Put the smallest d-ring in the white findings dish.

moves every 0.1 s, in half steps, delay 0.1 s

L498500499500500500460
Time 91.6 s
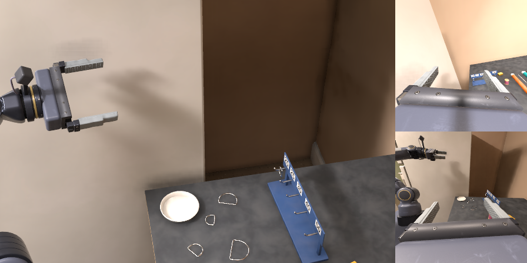C545 R510744382476507597597492524110e458701310 L453707490594507533528534410110e337716424

L506506500497500501460
R498498499 L516518502492500503460
L536538506484500507500
L555558507478498511460
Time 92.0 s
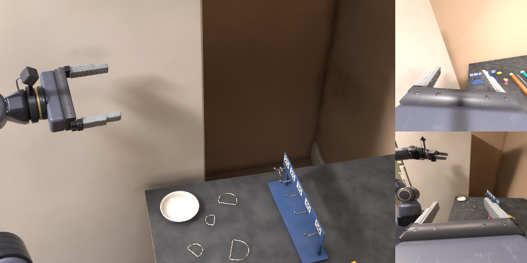C545 R510744381476507597597492524110e458701310 L457711491594511532528530409084e339713426

L574572510475498514460
L580576510475500514462
L583576514478500513500
L581572513480500513500
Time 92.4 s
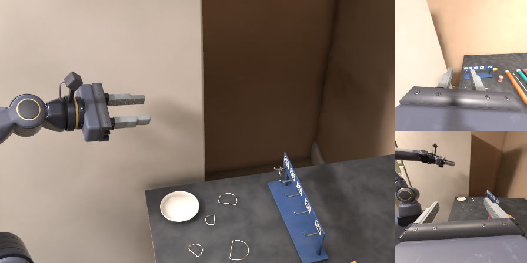C545 R510744381476507597597492524110e458701310 L472725493592525530526517405034e349704433

L583572514481500514500
L582570515484500513500
L581568517486500514500
L581566517486500514500
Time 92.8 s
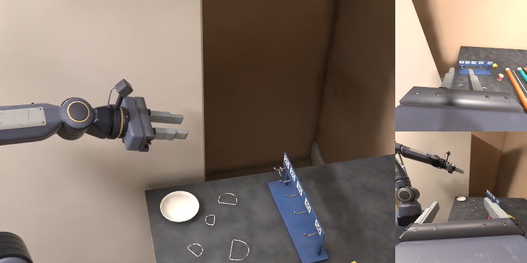C545 R510744382476507597597492524110e458701310 L492743496589539525525506403032e372695451

L583568518488500515500
L583568518488500515500
L582568520490500515500
L581564519492500514500
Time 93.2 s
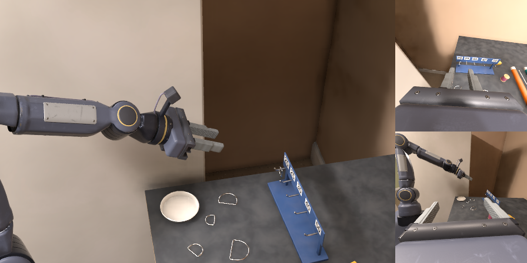C545 R510744382476507597597492524110e458701310 L510758501583551521524499403032e395694463

L582566520493500517500
L582568522495500517500
L577568522497500518500
L575568523496500520500
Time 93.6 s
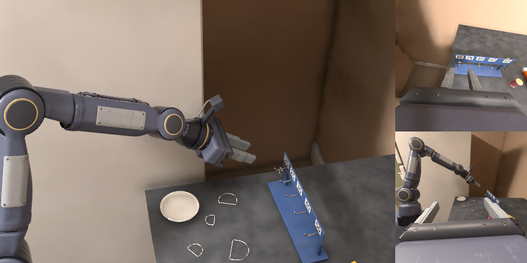C545 R510744382476507597597492524110e458701310 L526771505577561518524498403032e413698468

L560554517498500516500
L540536512501498513500
L520518508501498507500
hold
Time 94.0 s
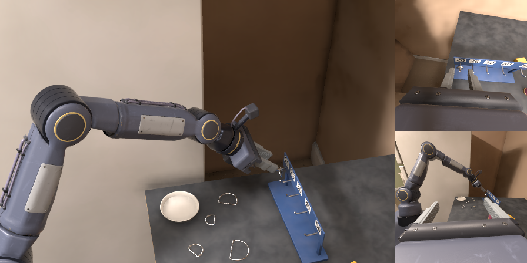C545 R510744382476507597597492524110e458701310 L538782508569570518525500403032e434705468

hold
hold
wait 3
L496496499
hold
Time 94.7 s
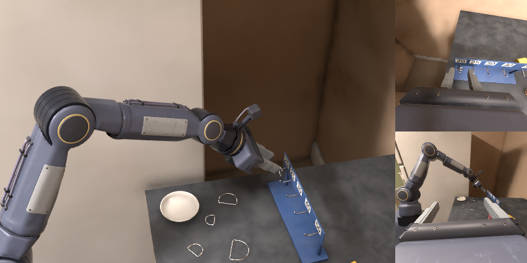C545 R510744382476507597597492524110e458701310 L538782508569570518525500403032e434705468

hold
hold
L502504501
L506510502
L509520504
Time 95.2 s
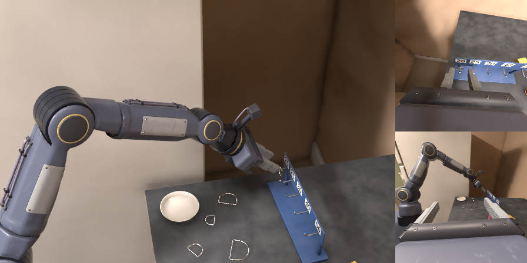C545 R510744382476507597597492524110e458701310 L538783508569570518525500403032e435705468

L510524506
L510526506
L509524504
L510522502
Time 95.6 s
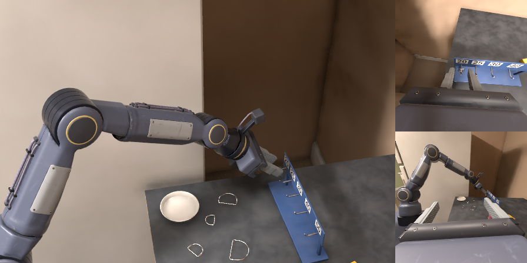C545 R510744382476507597597492524110e458701310 L541788510569570518525500403032e438709470

L507518503
L506514502
L503508499
L501502498
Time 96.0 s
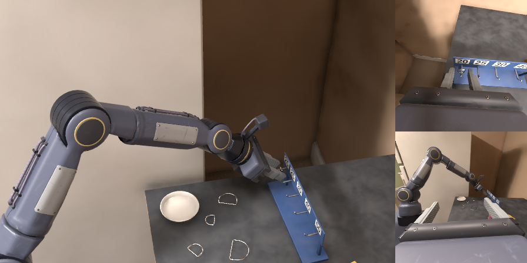C545 R510744382476507597597492524110e458701310 L543792510569570518525500403032e440711471

L498500499
L498500499500500500497
L498498499500500500496
hold
hold
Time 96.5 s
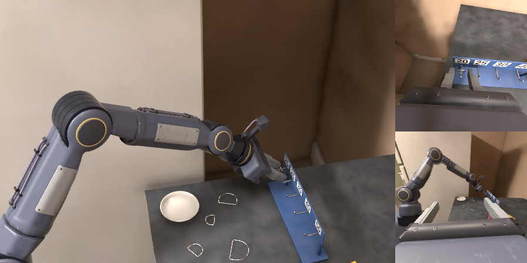C545 R510744382476507597597492524110e458701310 L543792510569570518525500403031e441711471

L498498499500500500497
hold
L498498499500500500497
hold
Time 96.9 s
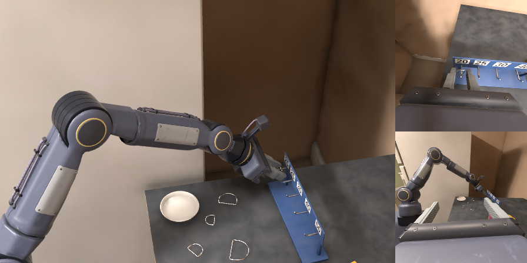C545 R510744382476507597597492524110e458701310 L543792510569570518525500403025e441711471

L498498499500500500497
hold
L498500499500500500497
hold
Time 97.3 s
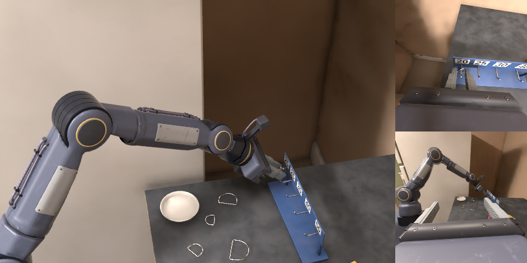C545 R510744382476507597597492524110e458701310 L543792510569570518525500403016e441711471

hold
hold
L490498498
L484500496
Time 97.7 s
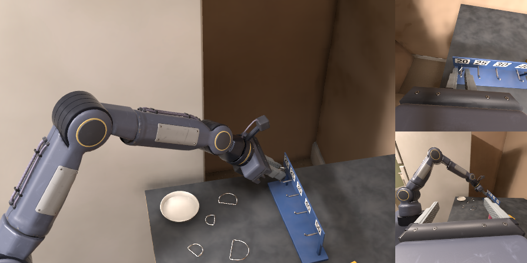C545 R510744382476507597597492524110e458701310 L543793510569570518525500403016e441711471

L481500494
L481500494
L486500497
hold
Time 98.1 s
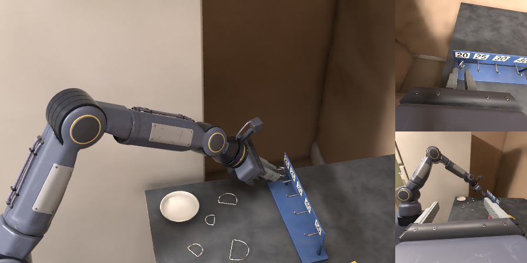C545 R510744382476507597597492524110e458701310 L539793509569570518525500403016e438709472

hold
L498498499500500500497
L498498499500500500496
hold
hold
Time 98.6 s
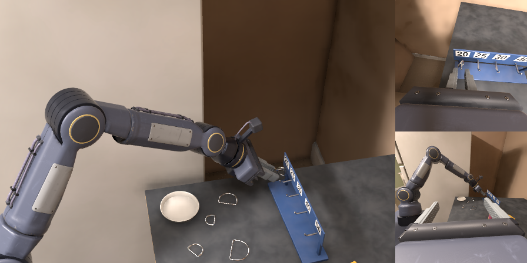C545 R510744382476507597597492524110e458701310 L539793509569570518525500403016e438709472

hold
L498498499500500500497
hold
L500498500
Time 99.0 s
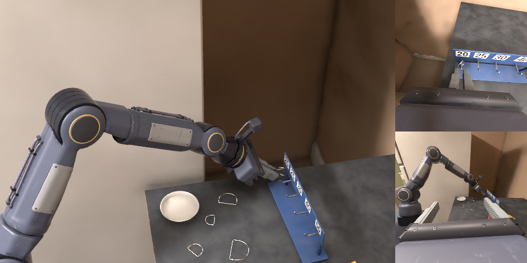C545 R510744382476507597597492524110e458701310 L539793509569570518525500403008e438709472

L502498501
L506498502
L507500503
L508500501
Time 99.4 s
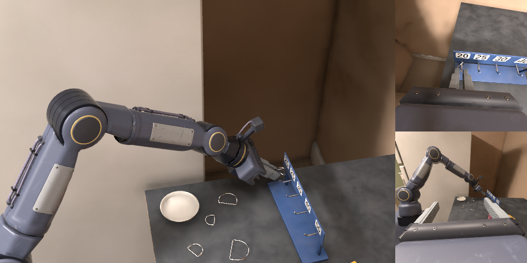C545 R510744382476507597597492524110e458701310 L540793509569570518525500403008e439710472

L506498500
L504496501
L504498501
hold
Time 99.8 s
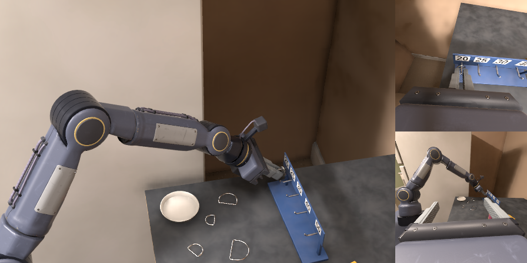C545 R510744382476507597597492524110e458701310 L542793510569570518525500403008e440710471

hold
hold
hold
hold
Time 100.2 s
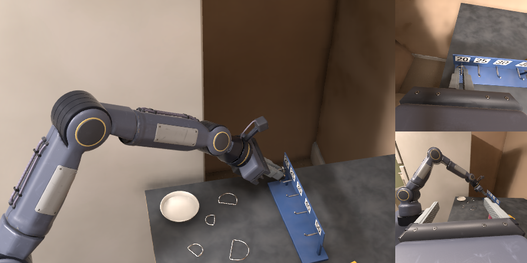C545 R510744382476507597597492524110e458701310 L542793510569570518525500403008e440711471

L494500498500500504520
L492500499503498510500
L493500497501496513500
L496502499502494516500
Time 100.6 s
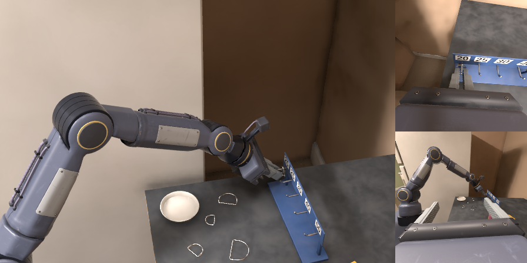C545 R510744382476507597597492524110e458701310 L541793510566573519526502403008e441710469

L496502499502494516500
L496500499503494514510
hold
L498498499
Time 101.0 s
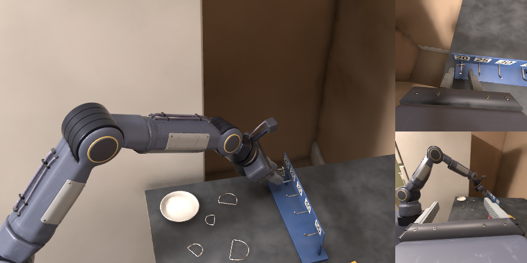C545 R510744382476507597597492524110e458701310 L541794509556579523529506405033e447710461

L500498500
L502498501
L506500502
L510502502
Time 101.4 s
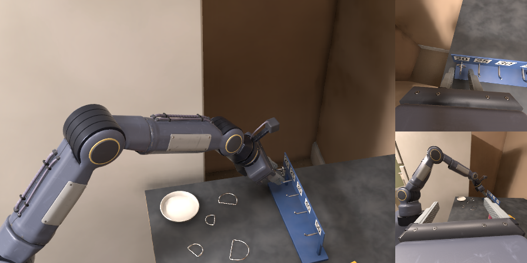C545 R510744382476507597597492524110e458701310 L541794510556579523529506405033e448711461

L510502502
L507500503
L506498502500500500500
L504498500
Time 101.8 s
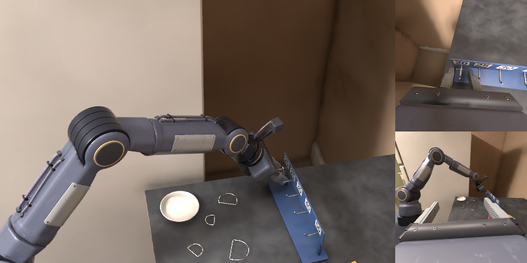C545 R510744382476507597597492524110e458701310 L544794510556579523529506405033e450712462

hold
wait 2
L499498502500500500497
L499500502500500500496
hold
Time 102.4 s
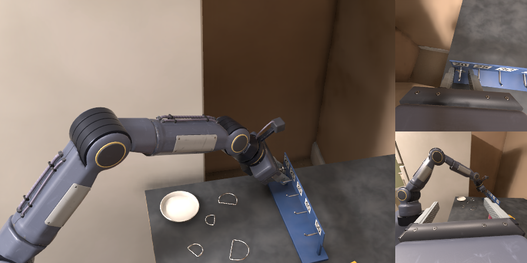C545 R510744382476507597597492524110e458701310 L544794510556580523529506405033e450713462

hold
L498498499
hold
L498498499500500500497
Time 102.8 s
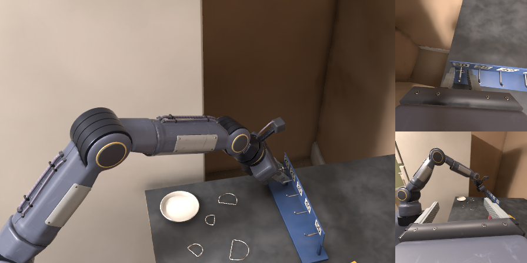C545 R510744382476507597597492524110e458701310 L544795510556580523529506405029e450713462

hold
L498498499500500500497
hold
hold
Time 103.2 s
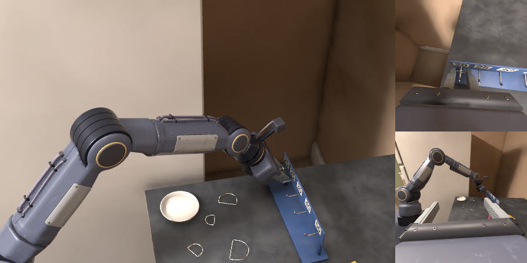C545 R510744382476507597597492524110e458701310 L544795510556580523529506405024e450713462

hold
hold
L498498499500500500497
L498498499500500500496
L498498499500500500509
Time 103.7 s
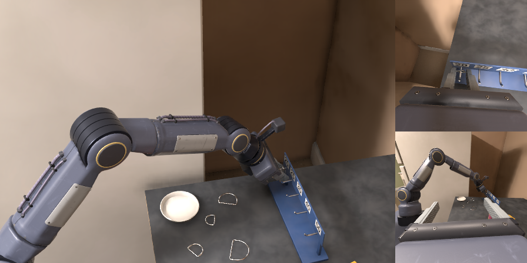C545 R510744382476507597597492524110e458701310 L544795510556580523529506405023e450713462

hold
hold
hold
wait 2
L496494499
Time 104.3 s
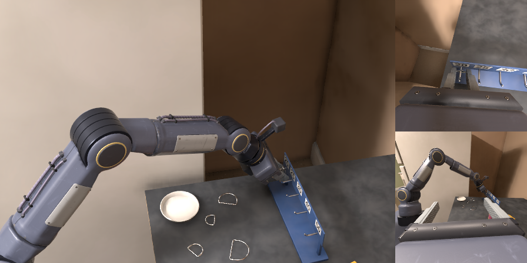C545 R510744382476507597597492524110e458701310 L544795510556580523529506405023e450713462

L490490498
L484486496
L479486494
L475482492
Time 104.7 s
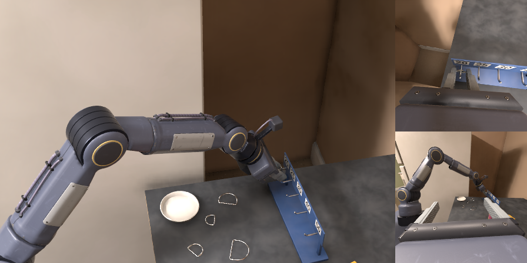C545 R510744382476507597597492524110e458701310 L542793510556580523529506405023e449711461

L473478493
L474478494
L476480495
L486486497
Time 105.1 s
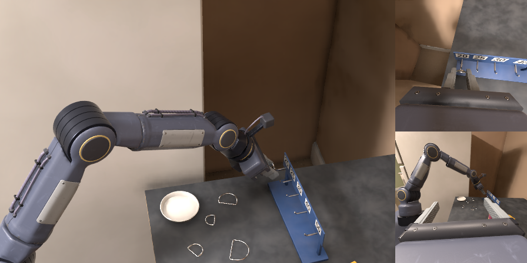C545 R510744382476507597597492524110e458701310 L537789509556580523529507405023e444707460

L494494498
hold
hold
L484496496498504499500
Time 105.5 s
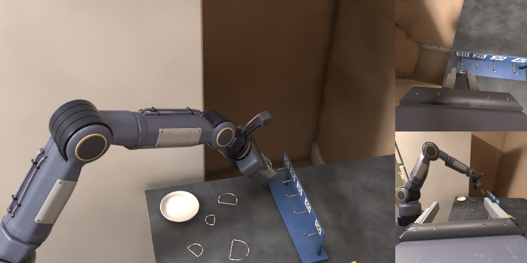C545 R510744382476507597597492524110e458701310 L536788508556580523529507405023e442706459

L467496491498508499500
L441494485496512499500
L423496478496516500500
L407498474495518502500
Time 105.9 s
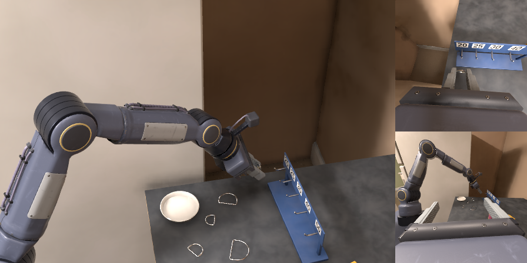C545 R510744382476507597597492524110e458701310 L528787506558580517523505403023e436703462

L403502472495518502500
L402504472497516503500
L400506471496516505500
L400512471496516505500
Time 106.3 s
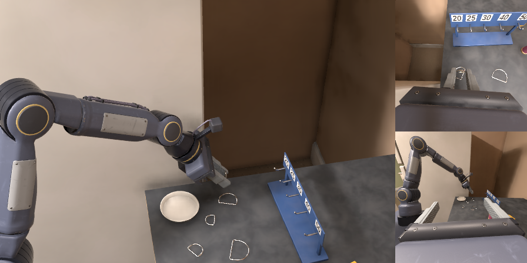C545 R510744382476507597597492524110e458701310 L507788500558581508511503401023e417697465

L401518473498516506500
L407524474497514507500
L417528476497514507500
L438526482498512506500
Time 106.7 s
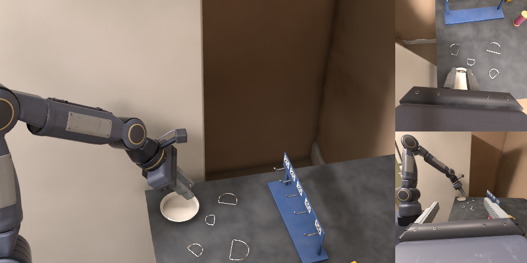C545 R510744382476507597597492524110e458701310 L488792494555583500500501400023e402695464

L461518489500508506500
L481510494
L493504497499502502500
hold
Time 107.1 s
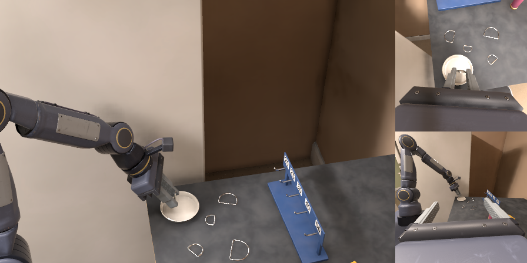C545 R510744382476507597597492524110e458701310 L481795492552585497495500400023e398694464

hold
L499504502
L498514506
L499524508
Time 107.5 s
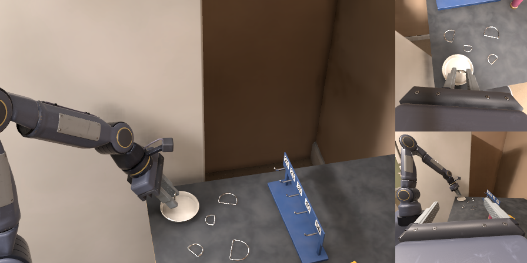C545 R510744382476507597597492524110e458701310 L481796493552585497494500400023e399694464

L499532508
L498532506
L499526504
L499516502
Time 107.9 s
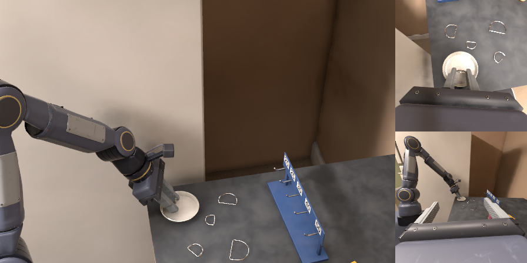C545 R510744382476507597597492524110e458701310 L481803494552585497494500400023e405696467

L497510501
L498504499
hold
hold
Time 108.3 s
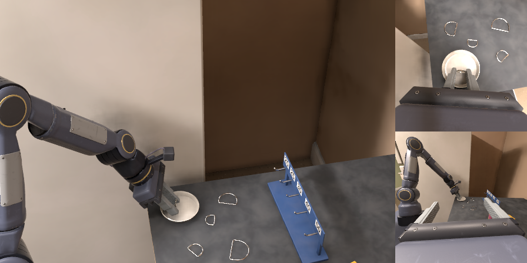C545 R510744382476507597597492524110e458701310 L481805494552585497494500400023e406696468

hold
L498498499501500498514
hold
hold
hold
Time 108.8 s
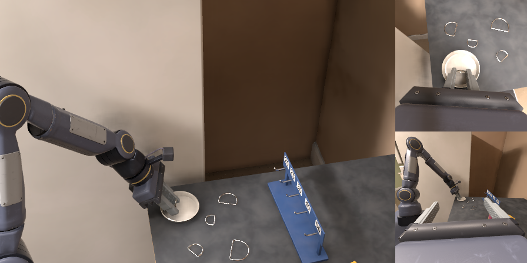C545 R510744382476507597597492524110e458701310 L481805494553585497494500400023e405696468

hold
hold
L498494499
L498488499
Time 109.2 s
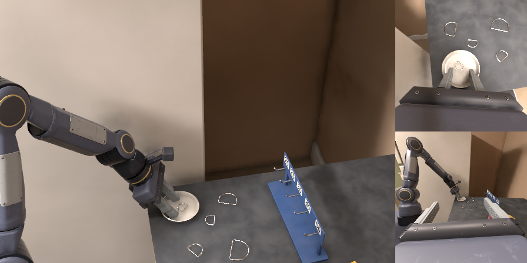C545 R510744382476507597597492524110e458701310 L481805494553585497494500400037e405696468

L496470500500500500527
L494450500
L489428500
L483412500
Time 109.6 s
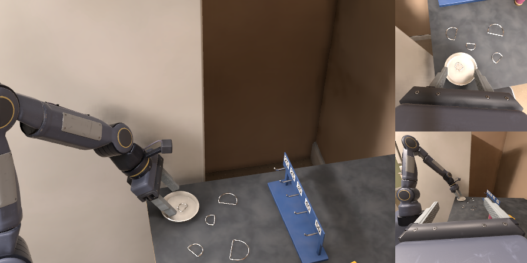C545 R510744382476507597597492524110e458701310 L480797495553585497494500400064e401695465

L483416500
L487438501
L491466501
L496484500
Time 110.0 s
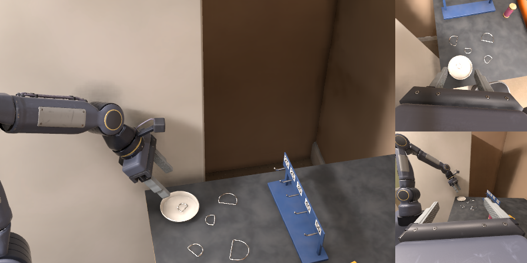C545 R510744382476507597597492524110e458701310 L477782495553585497495500400064e388694460

hold
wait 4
L499500497
hold
hold
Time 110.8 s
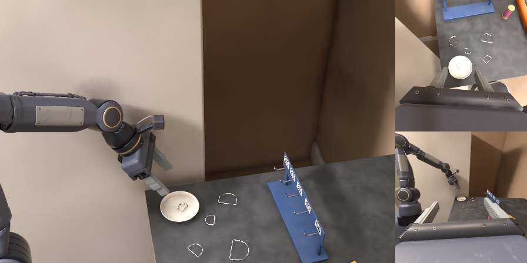C545 R510744382476507597597492524110e458701310 L477781495553585497494500400064e387694460

hold
L498500499
hold
hold
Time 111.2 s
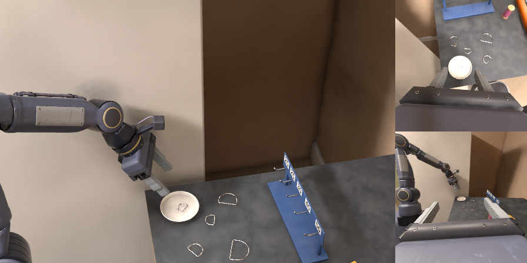C545 R510744382476507597597492524110e458701310 L477781495553585497494500400064e387694460

hold
hold
hold
hold
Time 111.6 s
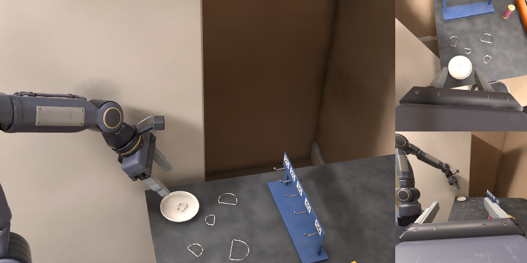C545 R510744382476507597597492524110e458701310 L477781495553585497494500400064e387694460

done
